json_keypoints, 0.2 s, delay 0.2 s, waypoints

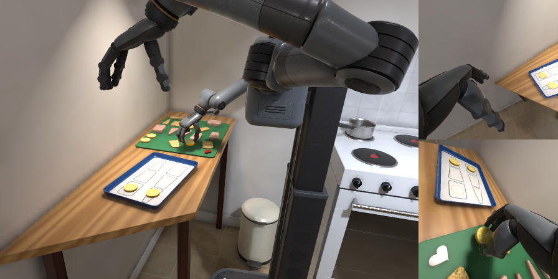R 379 -273 59, -1 1 -100, 81 58 0, 42, tips 17 17 123, 26 76 125, 6 75 124, -13 40 60. L 360 364 465, -1 0 -100, -100 0 1, 96, tips 17 13 122, 29 -106 123, 6 -107 125, -18 -107 121. Base. Camera 127 940 603, 12 -91 -40, -99 -15 5
{"right": {"points": [379.9, -273.5, 179.0, 353.8, -291.0, 59.1, 404.4, -254.8, 58.9], "thumb": [16.8, 16.8, 123.3], "index": [26.2, 76.2, 124.9], "middle": [5.6, 74.9, 124.3], "ring": [-13.3, 40.3, 60.1]}, "left": {"points": [361.3, 364.1, 584.7, 302.4, 364.5, 465.2, 418.4, 364.4, 464.3], "thumb": [16.9, 12.6, 122.0], "index": [29.1, -106.0, 123.5], "middle": [5.6, -106.9, 124.6], "ring": [-18.0, -107.0, 121.0]}, "base": [0.0, 0.0, 0.000]}

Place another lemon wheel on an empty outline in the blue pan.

{"right": {"points": [380.5, -274.0, 185.0, 359.7, -286.9, 65.1, 398.5, -258.8, 64.9], "thumb": [17.4, 23.3, 122.6], "index": [26.3, 73.1, 124.7], "middle": [5.6, 71.8, 123.7], "ring": [-13.3, 41.3, 58.7]}, "left": {"points": [360.7, 363.8, 584.3, 302.7, 363.8, 464.3, 418.7, 363.9, 464.3]}}
